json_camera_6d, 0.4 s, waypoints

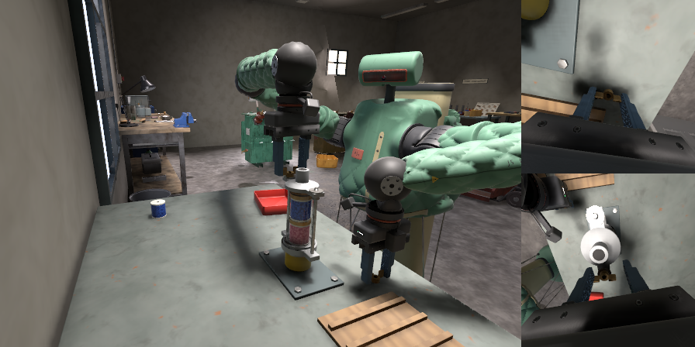R 66 -12 618, 0 96 27, -86 14 -48, 52. L 244 212 602, 0 96 27, 91 -11 39, 43. Camera 391, 1 -96 -27
{"right": {"position": [0.066, -0.012, 0.618], "rotation": [0.503, 0.237, -0.831, -0.864, 0.136, -0.484], "gripper": 0.052}, "left": {"position": [0.244, 0.212, 0.602], "rotation": [-0.409, -0.248, 0.878, 0.913, -0.106, 0.395], "gripper": 0.043}}

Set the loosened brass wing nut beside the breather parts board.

{"right": {"position": [0.065, -0.012, 0.618], "rotation": [0.494, 0.242, -0.835, -0.869, 0.126, -0.478], "gripper": 0.052}, "left": {"position": [0.244, 0.219, 0.605], "rotation": [-0.423, -0.249, 0.871, 0.906, -0.107, 0.409], "gripper": 0.056}}
